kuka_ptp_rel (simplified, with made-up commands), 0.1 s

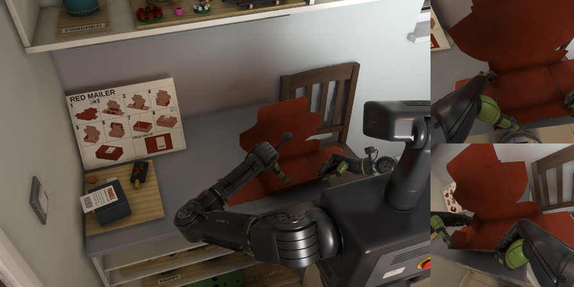R joints -2 29 -7 119 63 -53 37, 422 -108 836, 0 86 -51, 100 -1 -3, 0, tips 14 30 123, 20 40 121, 5 49 126, -12 56 121, -27 66 109. L joints 55 38 -62 117 49 -82 92, 447 60 856, -17 -47 -87, -93 -21 29, 96, tips 24 5 125, 23 -131 106, 3 -132 108, -13 -131 105, -30 -124 85. Torso joints 364. Base. Camera -335 487 1794, 72 -19 -66, -29 -96 -3

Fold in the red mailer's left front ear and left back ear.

R: PTP_REL {A1 1.82, A2 0.25, A3 -0.44, A4 -0.89, A5 0.54, A6 -2.46, A7 2.33}
L: PTP_REL {A1 -0.19, A2 0.50, A3 0.13, A4 0.42, A5 0.10, A6 0.08, A7 -0.05}
